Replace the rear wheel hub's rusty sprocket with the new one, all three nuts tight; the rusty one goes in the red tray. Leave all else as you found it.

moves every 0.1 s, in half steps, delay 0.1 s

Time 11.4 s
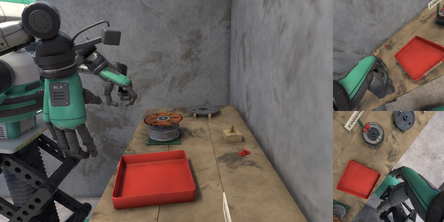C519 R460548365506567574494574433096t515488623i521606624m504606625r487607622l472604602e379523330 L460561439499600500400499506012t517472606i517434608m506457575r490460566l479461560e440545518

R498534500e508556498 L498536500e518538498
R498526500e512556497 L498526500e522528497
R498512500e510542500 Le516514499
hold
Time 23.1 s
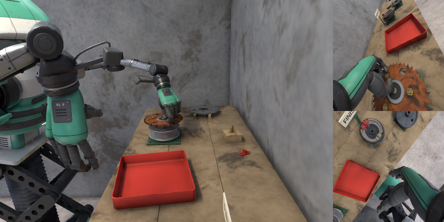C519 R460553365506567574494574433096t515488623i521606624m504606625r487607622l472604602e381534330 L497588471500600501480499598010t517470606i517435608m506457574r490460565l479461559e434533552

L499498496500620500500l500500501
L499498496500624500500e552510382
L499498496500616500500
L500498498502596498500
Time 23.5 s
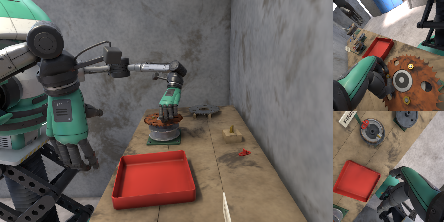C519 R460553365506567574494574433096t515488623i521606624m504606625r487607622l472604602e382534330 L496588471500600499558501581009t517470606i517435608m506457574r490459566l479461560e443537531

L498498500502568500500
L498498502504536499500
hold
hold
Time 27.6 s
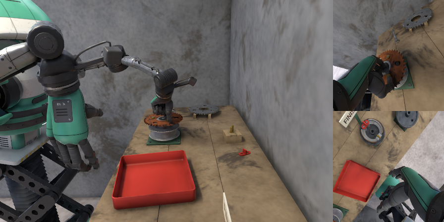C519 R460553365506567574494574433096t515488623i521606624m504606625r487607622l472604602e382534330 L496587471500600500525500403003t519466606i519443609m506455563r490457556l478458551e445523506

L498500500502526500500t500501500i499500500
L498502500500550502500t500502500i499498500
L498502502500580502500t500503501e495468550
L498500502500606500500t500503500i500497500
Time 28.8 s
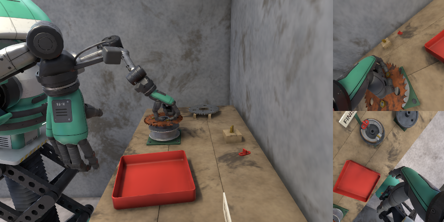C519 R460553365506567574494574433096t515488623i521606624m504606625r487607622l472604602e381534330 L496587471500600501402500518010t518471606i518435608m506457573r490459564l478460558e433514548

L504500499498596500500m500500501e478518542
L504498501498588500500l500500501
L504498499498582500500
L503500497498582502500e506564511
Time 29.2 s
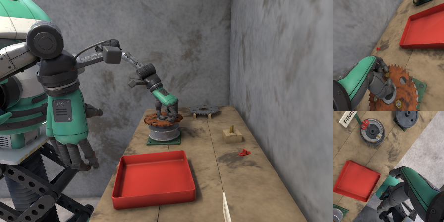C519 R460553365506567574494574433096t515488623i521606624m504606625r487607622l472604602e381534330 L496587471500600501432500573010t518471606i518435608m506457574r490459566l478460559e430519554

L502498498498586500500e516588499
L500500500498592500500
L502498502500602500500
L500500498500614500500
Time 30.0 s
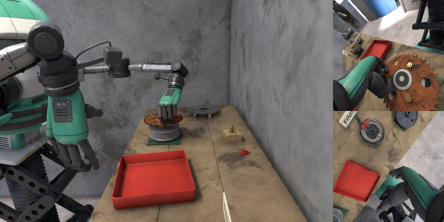C519 R460553365506567574494574433096t515488623i521606624m504606625r487607622l472604602e382534330 L496588471500600499564501577010t518471606i518435608m506457574r490459566l478460559e444536529

L500496500502554500500
L500498500504524499500
hold
hold
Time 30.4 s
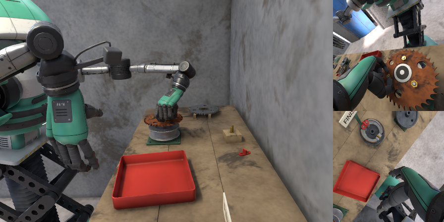C519 R460553365506567574494574433096t515488623i521606624m504606625r487607622l472604602e382534330 L496587471500600500581500559010t518471606i518435608m506457574r490459566l478460559e445536519

hold
L500500502500488500500t500496500i500505500
L502500502500476500500t500495500
L501500504500478500500i500505500
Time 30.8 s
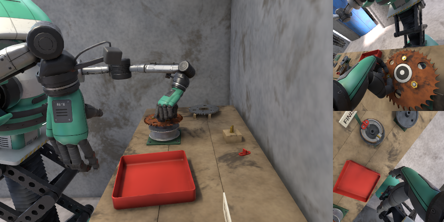C519 R460553365506567574494574433096t515488623i521606624m504606625r487607622l472604602e382534330 L496587471500600500576500565005t518468606i518438608m506457574r490459566l478460559e445536522

L500498502500486500500i501505500
L500500502500490500500t500501500i501505500
L500500500500484500500t500503500i500501500
L500500500500464500500t500500499i500503498m500500499e490496545
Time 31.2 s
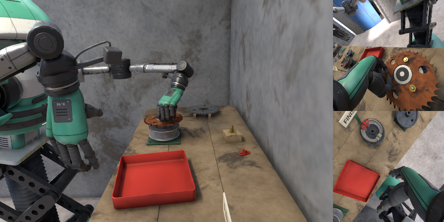C519 R460553365506567574494574433096t515488623i521606624m504606625r487607622l472604602e382534330 L496587471500600500570500571003t518467606i519442609m506457574r490459566l478460559e445537524

L500500502500440500500t501496497i501505496m500500497r500500497l501500498
L501500504498414500500t501493497i502507496
L499500504498396500500m500500497r500500497l501500497e456492608
L499500504498388500500t500494498i501509496m500500497r500500497
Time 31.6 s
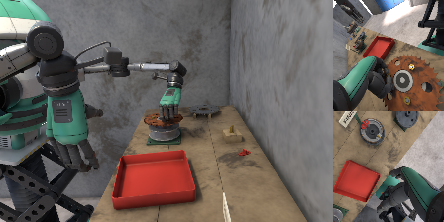C519 R460553365506567574494574433096t515488623i521606624m504606625r487607622l472604602e381534330 L497587471500600501521499598002t518466605i519442608m506457571r490459563l479460557e439536542

L497500505498388500500m500500497l500500498
L497502505498396498500m500500497r500500497l500500498e460462560
L497502505498406498500m500500497r500500497l500500498
L497502505500412500500
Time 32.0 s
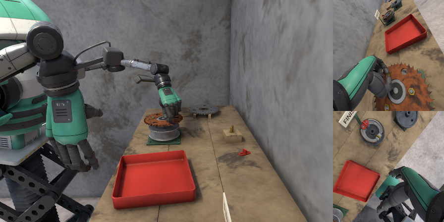C519 R460553365506567574494574433096t515488623i521606624m504606625r487607622l472604602e382534330 L497587471500600500451500587001t517466606i518442608m507457567r490460560l479460554e431529555

L497504505500414500500m500500497r500499497l500499498
L497504505500414500500
L497504505500408500500
L497504505500398502500m500499498r499499499l500499498
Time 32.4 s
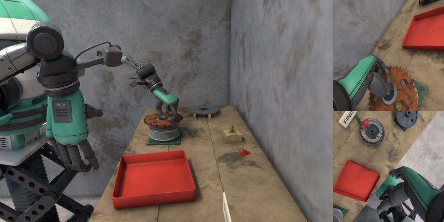C519 R460553365506567574494574433096t515488623i521606624m504606625r487607622l472604602e382534330 L497587471500600500410500544001t518465606i518441609m507457564r490459557l478459552e431523554

L495504505502390500500
L495504505502386500500
L497502503502384500500m500499500r500499499
L497502503502382500500e542502403
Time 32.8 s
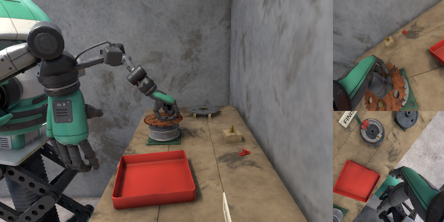C519 R460553365506567574494574433096t515488623i521606624m504606625r487607622l472604602e382534330 L497587471500600499405499469002t518466606i518442609m507455563r490458556l478459551e438522541

L497502503502382500500
L496502501502382500500e529512399
L496502501500382502500e520500397
L498500500500384500500e513498401
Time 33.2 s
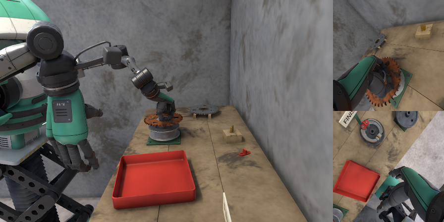C519 R460553365506567574494574433096t515488623i521606624m504606625r487607622l472604602e382534330 L496587471500600499458499409002t519466606i518442608m507455563r490457556l478459551e444523521

L498500500502392500500e507504410
L498502500502408500500e502502424
L498500500500436500500e499494447
L500500500500468500500
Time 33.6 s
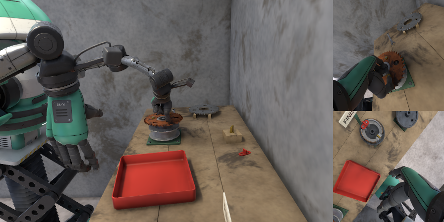C519 R460553365506567574494574433096t515488623i521606624m504606625r487607622l472604602e382534330 L496587471500600500517500401002t518466606i518442609m507455563r490457556l478459551e445523509

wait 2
Li502509494
Lt500495498i502507495
L500500502500502500500t500498499i501503498
L500500502500506500500t500501500i500499500
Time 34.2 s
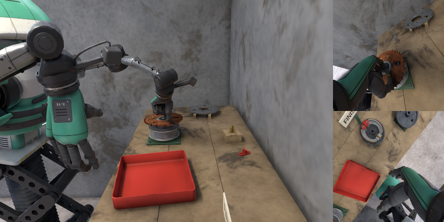C519 R460553365506567574494574433096t515488623i521606624m504606625r487607622l472604602e382534330 L496587471500600500525500403002t518466606i519442608m507455563r490457556l478459551e445523505

L498502502500524500500
L498502502500546500500t500503500i499498500
L498500502500578500500t500503500i499497500e494464548
L501498504500604500500t500506502i499494500m500500501r500500501l500500501
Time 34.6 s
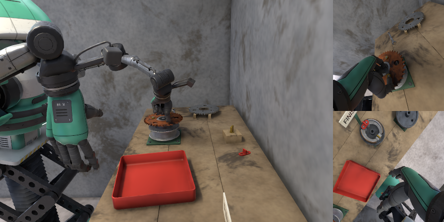C519 R460553365506567574494574433096t515488623i521606624m504606625r487607622l472604602e382534330 L496587471500600500503500400005t518468606i518441608m507455563r490457556l478459551e444519511

L501498504500618502500t499504501m500501505r500500503l500501503
L498500502500620502500t500501500m500500506r500501504l501503504e478468595
L500502502500620500500t499498499i500499499m500500506r500502507l501502505
L500502500500622500500m500500506r500501504l500501503e465484602
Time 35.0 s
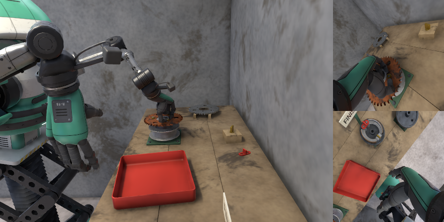C519 R460553365506567574494574433096t515488623i521606624m504606625r487607622l472604602e382534330 L496587472500600500429500430012t518472607i517435608m507455568r490458559l478461554e440513529

L500500500500622500500m500501505r500499503l500500502
L498498500500622500500r500500502l500500502e458506595
L498502500500614500500r500500502
L502500500498604500500l501500502
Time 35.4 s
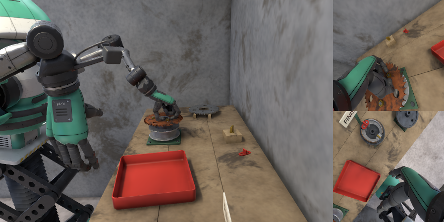C519 R460553365506567574494574433096t515488623i521606624m504606625r487607622l472604602e382534330 L496587472500600501400500508010t517470606i518435608m507456574r490459564l478461557e433514548

L504498499498594500500r500501501l501500502e481520543
L504498499498586500500r500501501
L502498500498582500500r500501501
L502500498498580502500e506560511
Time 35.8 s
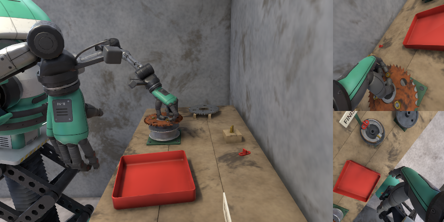C519 R460553365506567574494574433096t515488623i521606624m504606625r487607622l472604602e381534330 L496587471501600501425500566010t517470606i518435608m507456574r490460565l479461560e430518554

L503500497498584502500e515584501
L502502498500590500500
L502500500500600500500
L500498498500612500500
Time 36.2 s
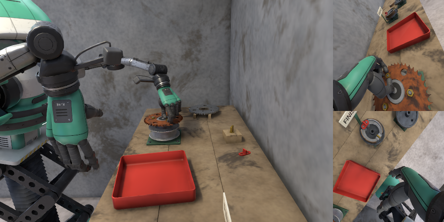C519 R460553365506567574494574433096t515488623i521606624m504606625r487607622l472604602e381534330 L497587472500600501467499594010t517470606i518435608m507456574r490460566l479461560e433530553

L500498498500620500500
L499500496500622498500
L499498496500612500500e540498374
L500498498502594500500
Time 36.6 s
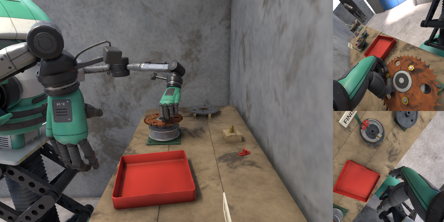C519 R460553365506567574494574433096t515488623i521606624m504606625r487607622l472604602e382534330 L497587471500600499554501584010t517470606i518435608m507456574r490460566l479461560e444537530

L500496500504562499500
L498498502504528499500
hold
L500500502
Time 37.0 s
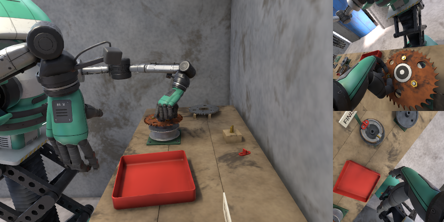C519 R460553365506567574494574433096t515488623i521606624m504606625r487607622l472604602e382534330 L496587471499600499580501560010t517470606i518435608m507456574r490460566l479461560e445536519

hold
hold
hold
L500500500500488500500t500495500i500505500
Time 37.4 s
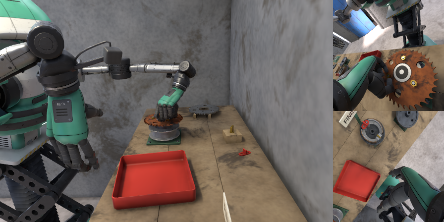C519 R460553365506567574494574433096t515488623i521606624m504606625r487607622l472604602e381534330 L496587471500600500580500560010t517470606i518435608m507456574r490460566l479461560e446536519

L500500502500476500500
L500500502500478500500
L500498502500488500500i500505500
L500498500500490500500
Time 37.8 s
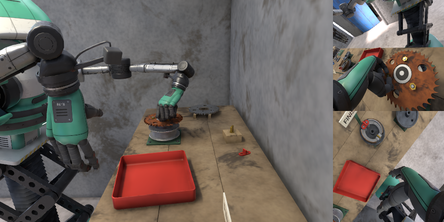C519 R460553365506567574494574433096t515488623i521606624m504606625r487607622l472604602e381534330 L497587471500600500572500569003t517466606i518440608m507456574r490460566l479461560e445536523

L500500500500484500500t500503500i500501500
L500500500498464498500t501500499i501502498r500500499l500500499
L500500502498440498500t501496497i501505496m500500497r500500497l500500497e480496576
L499500504500414500500t501493497i501506496l501500497
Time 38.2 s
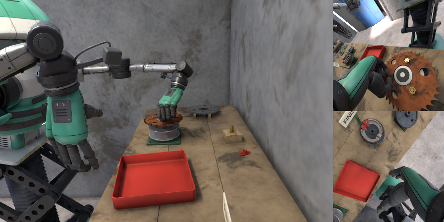C519 R460553365506567574494574433096t515488623i521606624m504606625r487607622l472604602e381534330 L497587471500600500559500581003t517467606i519441608m507456574r490460565l479461559e443536532

L499500504500396500500t501495498m500500497r500500497
L499500504498388500500t501494498i502508496m500500497r500500497l501499497e451482601
L497500505498388500500m500500497
L497500503498396500500m500500497r500500497l500500498
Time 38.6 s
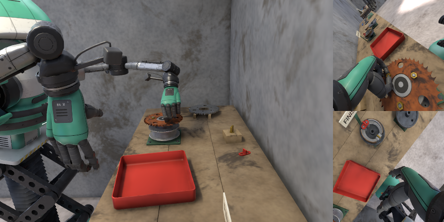C519 R460553365506567574494574433096t515488623i521606624m504606625r487607622l472604602e382534330 L497587471500600501492499600002t518466605i519441608m507456569r490460561l479461555e434532551

L495502503498406500500m500500497r500499497l500500498
L495502503498412498500i501509496m500500497l500500498e482458518
L495502503500414500500m500500497r500499498l500499498
L494502501500414500500
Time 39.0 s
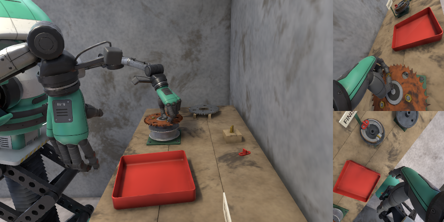C519 R460553365506567574494574433096t515488623i521606624m504606625r487607622l472604602e382534330 L497587471500600500433500574002t518465605i519441608m507456566r490459558l479460553e430525556

L494504501500408500500t500495498m500499498r499499498l500499499
L496504501502400500500
L496504501502390500500
L496502501502386500500r500498499l500499499
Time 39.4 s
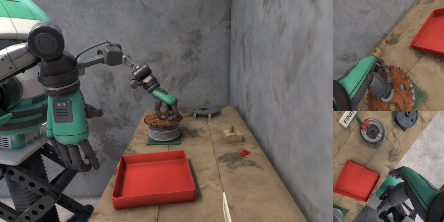C519 R460553365506567574494574433096t515488623i521606624m504606625r487607622l472604602e382534330 L497587472499600499404500527002t518465605i519441608m507455563r490459556l478459552e432522552

L497502503502384500500e544498412
L498502500502382500500
L498502500502382500500e537506398
L498502500502382500500
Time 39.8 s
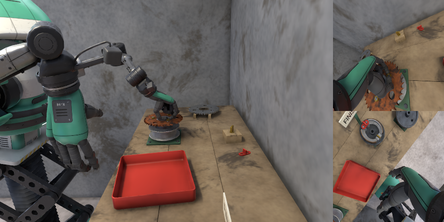C519 R460553365506567574494574433096t515488623i521606624m504606625r487607622l472604602e382534330 L496587471500600499419499441002t518465605i519442608m507455563r490457556l478458551e442522531

L498502500502384500500e520500397
L498502500500384500500e513500401
L500500500500392500500e507502410
L500500500500408502500e502508426
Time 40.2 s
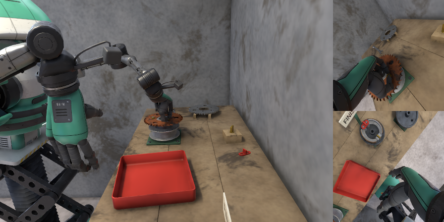C519 R460553365506567574494574433096t515488623i521606624m504606625r487607622l472604602e381534330 L496587471501600499487499401002t518466606i519442608m507455563r490457556l478458551e445523512

L500500500500436502500
L500500500500468500500e499502476
hold
hold
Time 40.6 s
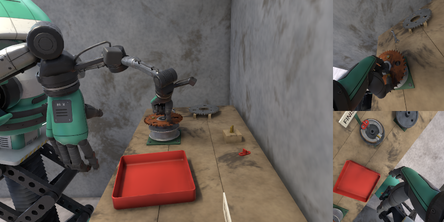C519 R460553365506567574494574433096t515488623i521606624m504606625r487607622l472604602e382534330 L496587471500600500524500403002t518466606i519442608m507455563r490457556l478458551e445524506

L500502502500500500500
Lt501495498i501506496
L500502502500502500500t500498499i500503498
L500502502500506500500t500501500i500499500
L500502502500524500500t500502500
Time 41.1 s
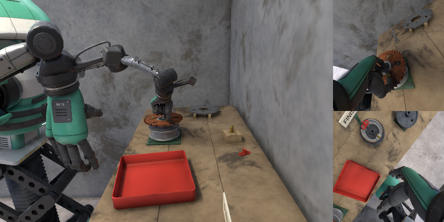C519 R460553365506567574494574433096t515488623i521606624m504606625r487607622l472604602e381534330 L496587471500600500523500403002t518466606i519442608m507455563r490457556l478458551e445523506

L500500502500546502500t500503500i500498500
L501500504500578502500t500503501i500497500e494466548
L499500504502604500500t500504500i500496500
L499500504502618500500t500502500i499495500m500501503r500501502l500501501
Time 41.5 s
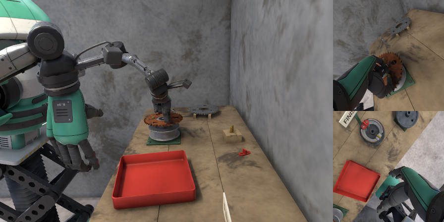C519 R460553365506567574494574433096t515488623i521606624m504606625r487607622l472604602e382534330 L496587471500600500485500401007t518469606i519439608m507455563r490457556l478458551e444520511

L498500502500620500500e478468595
L500500502500622502500m500501505r500500503l500500503
L500500500500622502500t500500501m500500506r500501503l501501503e465482600
L500500500500622500500m500500506l501502506
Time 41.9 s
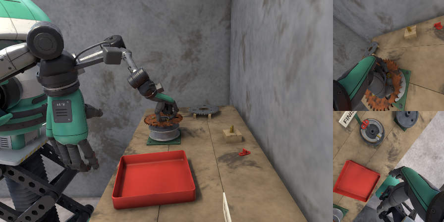C519 R460553365506567574494574433096t515488623i521606624m504606625r487607622l472604602e382534330 L496587472499600501410500456010t518471606i518435608m507456569r490458559l478459553e439513534

L500498498498620500500m500500505r500503504e456508600
L500500500498614500500i500501500r500502504l500501504
L502500500498604500500e471518562
L502500500498596500500r500500502
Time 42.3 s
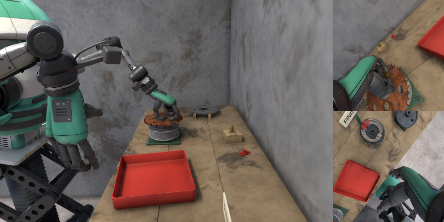C519 R460553365506567574494574433096t515488623i521606624m504606625r487607622l472604602e381534330 L496587472500600501406499534010t518471607i518436608m507457574r490460563l478461559e431515551

L504498499498588500500r500500502l501500501
L504498499498584500500
L503498497498582500500e508560508
L502498498498586500500r500499501e516582499
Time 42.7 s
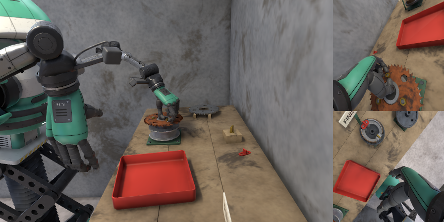C519 R460553365506567574494574433096t515488623i521606624m504606625r487607622l472604602e381534330 L496587471500600501436500577010t518471607i518436608m507456574r490460565l479461560e430519554

L500502500500590500500
L502498500500600500500
L502500498500612500500
L499500496500622500500
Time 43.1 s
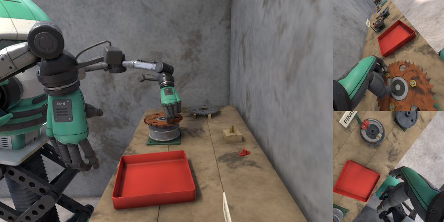C519 R460553365506567574494574433096t515488623i521606624m504606625r487607622l472604602e382534330 L497587472500600501506499600010t518471607i518436608m507456574r490460566l479461560e437535547

L500500498500624500500e551510376
L500498498502610500500
L500496498502590500500
L498498500502558500500
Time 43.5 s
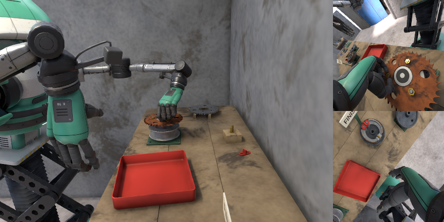C519 R460553365506567574494574433096t515488623i521606624m504606625r487607622l472604602e382534330 L497587471500600499568501573010t518471607i518436608m507456574r490460566l479461560e444536529

hold
L501500504503506497500
hold
hold
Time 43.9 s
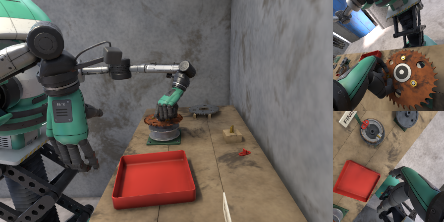C519 R460553365506567574494574433096t515488623i521606624m504606625r487607622l472604602e382534330 L496587471500600500581500559010t518471607i518436608m507456574r490460566l479461560e445536519

L500498500500496500500t500496500i500504500
L500500500500492500500t500495500i500505500
L500500500500490500500i500505500
L500500502500492500500t500497500i501505500
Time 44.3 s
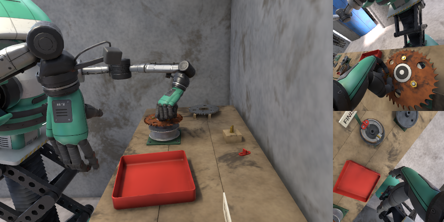C519 R460553365506567574494574433096t515488623i521606624m504606625r487607622l472604602e382534330 L496587471500600500578500562004t518467607i518440608m507456574r490460566l479461560e445536520

L500500500500490500500t500503500i501505500
L500500500500484500500t500501499i500502499
L500500502500464500500t501498498i501504497m500500498r500500498l500499498e493496544
L501500504500440500500t501493496i501506495m500500497r500500497l501500497
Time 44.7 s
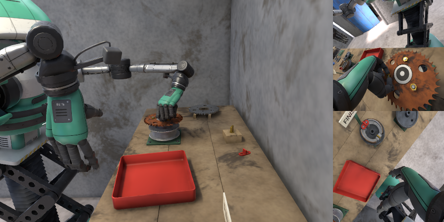C519 R460553365506567574494574433096t515488623i521606624m504606625r487607622l472604602e381534330 L496587471500600500569500572003t518468606i518442608m507456573r490460566l479461559e445536526

L501500504500414500500i501507496m500500497l501500497
L501500504498394500500t500493498i501509496m500500497r500500497l501500497e458494614
L499500504498382500500t500494498m500500497r500500497
L499500504498382500500m500500497l500500498
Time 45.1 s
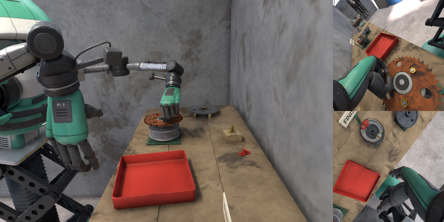C519 R460553365506567574494574433096t515488623i521606624m504606625r487607622l472604602e382534330 L497587471500600501508499600002t518466606i518442608m507456569r490460562l479461555e437535546

L499502504498392500500m500500497r500500497l500500498
L497502505498404498500i502509495m500500497l500500498e467460544
L497502505498410498500
L497502505498412500500m500500497r500499498l500499498
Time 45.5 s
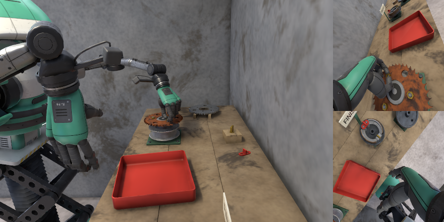C519 R460553365506567574494574433096t515488623i521606624m504606625r487607622l472604602e382534330 L497587471500600500442500581001t518465606i518442609m507456565r491460559l479461553e431527556

L497504505500412502500
L495504505500406500500
L495504505502398500500m500499499r499499499l500499499
L495504503502392500500
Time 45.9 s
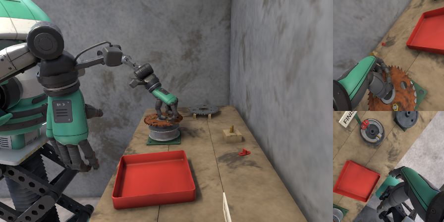C519 R460553365506567574494574433096t515488623i521606624m504606625r487607622l472604602e382534330 L497586471500600500405500530001t518465605i519441609m507456563r490459557l479459552e432523553

L497502503502386500500
L497502503500382500500r500499499e544492412
L497502503500380500500
L497502503502380500500
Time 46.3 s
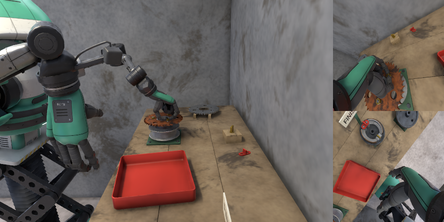C519 R460553365506567574494574433096t515488623i521606624m504606625r487607622l472604602e382534330 L497586471500600499412499452002t518466606i519442608m507455563r490458556l478459551e440522537

L496500501502380500500e531516399
L496502501502380500500e521498393
L496502501502380500500e511482391
L498500500500390500500
